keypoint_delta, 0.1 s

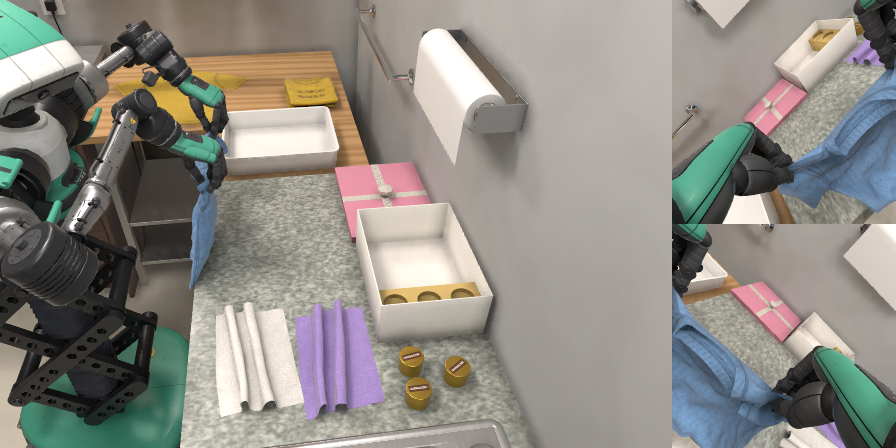R -267 645 915, 0 100 1, 94 0 34, 0, tips 15 37 125, 22 51 126, 1 53 125, -12 47 122, -27 49 109. L -297 648 1125, -1 100 -1, -100 -1 8, 0, tips 14 -44 125, 23 -53 126, 4 -52 126, -12 -47 122, -28 -49 109. Base. Camera 890, 0 64 77, 100 0 0

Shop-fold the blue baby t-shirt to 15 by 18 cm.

R530518504506501502498500498t507548471i496473486m504487494r500501500l500500500 L529519504503500500503500500t508453470i495529484m501514492r500499500l500499500 B500500500
